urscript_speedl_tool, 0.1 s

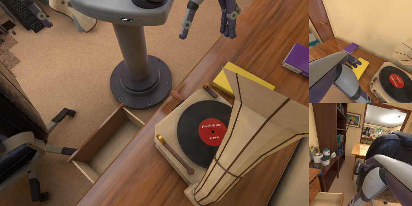R -359 310 360, 11 87 -48, -82 -19 -54, 106, tips 16 -12 136, 28 115 137, 6 116 138, -18 116 134. L 110 313 326, -6 82 -57, -96 -20 -19, 106, tips 17 9 136, 28 -113 138, 5 -114 138, -18 -115 134. Camera 1320, -5 91 42, 100 5 0

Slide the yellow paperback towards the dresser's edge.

speedl(in_tool([0.000, 0.000, 0.000, 0.00, 0.00, 0.00]), a=5) # right
rq_move(0) # right
set_thumb([0.000, 0.000, 0.000]) # right
set_index([0.000, 0.000, 0.000]) # right
set_middle([0.000, 0.000, 0.000]) # right
set_ring([0.000, 0.000, 0.000]) # right
speedl(in_tool([-0.043, -0.154, 0.149, -0.22, 0.15, 0.71]), a=5) # left
rq_move(1) # left
set_thumb([0.000, 0.000, 0.000]) # left
set_index([0.000, 0.000, 0.000]) # left
set_middle([0.000, 0.000, 0.000]) # left
set_ring([0.000, 0.000, 0.000]) # left
